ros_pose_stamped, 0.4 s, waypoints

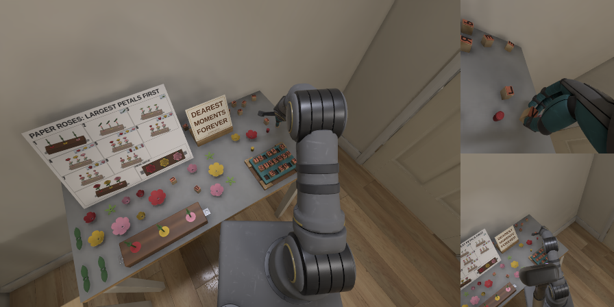R 604 -33 62, 2 1 -100, 94 -34 1, 15, tips 13 25 104, 20 53 106, 5 53 105. Base. Head 1 57. Camera 10 160 738, 54 1 -84, 1 -100 0
pose: {position: {x: 0.6044, y: -0.0327, z: 0.0620}, orientation: {x: 0.818, y: 0.575, z: 0.010, w: 0.001}}
gripper: {position: 0.0152}
thumb: {thumb_x: 0.0127, thumb_y: 0.0253, thumb_z: 0.1044}
index: {index_x: 0.0202, index_y: 0.0529, index_z: 0.1059}
middle: {middle_x: 0.0051, middle_y: 0.0533, middle_z: 0.1054}
base: {forward: 0.0000, left: 0.0000, turn_left: 0.000}
head: {pan: 0.014, tilt: 0.999}

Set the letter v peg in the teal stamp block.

pose: {position: {x: 0.4919, y: -0.0206, z: 0.0796}, orientation: {x: 0.643, y: 0.763, z: 0.060, w: -0.012}}
gripper: {position: 0.0001}
thumb: {thumb_x: 0.0145, thumb_y: 0.0395, thumb_z: 0.1002}
index: {index_x: 0.0191, index_y: 0.0450, index_z: 0.1037}
middle: {middle_x: 0.0047, middle_y: 0.0470, middle_z: 0.1032}
